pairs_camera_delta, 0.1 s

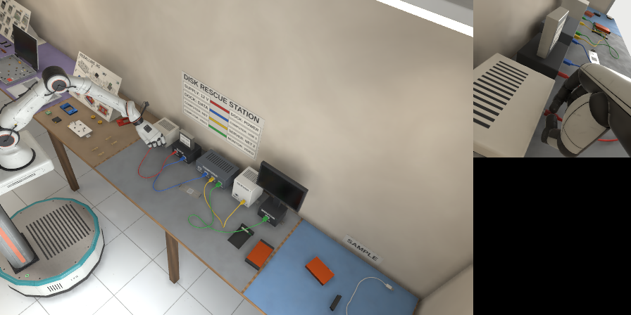R -473 -84 2080, 5 51 86, 78 52 -35, 0, tips 25 53 154, 26 78 157, 9 64 89, -15 61 79, -32 60 72. Base. Camera 1550, 11 -67 -73

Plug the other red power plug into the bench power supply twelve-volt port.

position x=+1 y=-1 z=+1 rotation rx=+0.1 ry=+0.0 rz=+0.0 grip=+1 thumb thumb_x=+4 thumb_y=+23 thumb_z=-14 index index_x=+4 index_y=-22 index_z=-14 middle middle_x=+0 middle_y=+0 middle_z=+0 ring ring_x=+0 ring_y=+0 ring_z=+0 little little_x=+1 little_y=+0 little_z=+0 | base forward=+0 left=+0 turn_left=+0.0
